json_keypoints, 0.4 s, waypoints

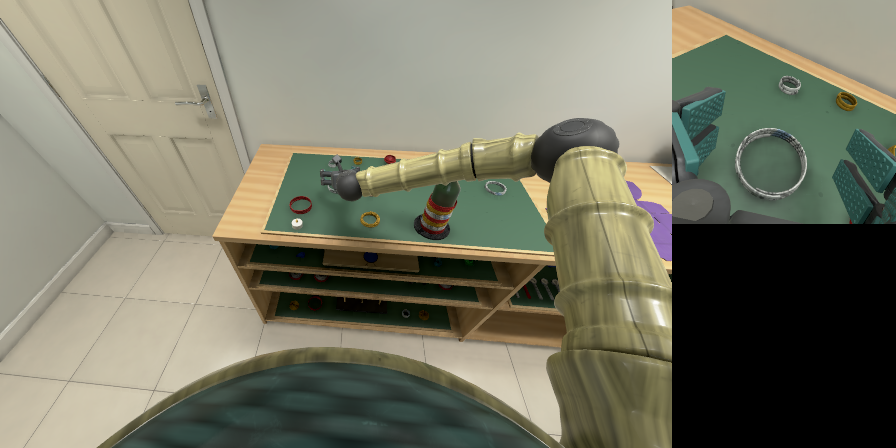R 922 63 87, 86 22 -46, 25 -97 0, 104. Base. Camera 129 6 687, 67 6 -74, 8 -100 0
{"arm": {"points": [819.3, 36.6, 143.2, 906.6, 123.3, 87.7, 937.5, 3.6, 87.1]}, "base": [0.0, 0.0, 0.000]}

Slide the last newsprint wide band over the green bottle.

{"arm": {"points": [842.2, 39.7, 101.0, 929.6, 126.3, 45.5, 960.5, 6.7, 45.0]}}
